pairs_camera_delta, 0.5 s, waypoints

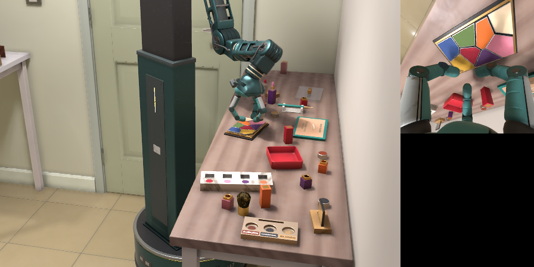R 172 -42 1701, 5 96 28, 100 -7 6, 34, tips 0 -25 137, 22 13 136, -22 13 136. Base. Camera 710, 0 -91 -41

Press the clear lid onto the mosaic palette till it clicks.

position x=+78 y=-68 z=+27 rotation rx=-20.9 ry=-13.5 rz=-15.2 grip=-6 thumb thumb_x=+0 thumb_y=+1 thumb_z=-1 index index_x=-4 index_y=-2 index_z=-2 middle middle_x=+4 middle_y=-2 middle_z=-2 | base forward=+0 left=+0 turn_left=+0.0
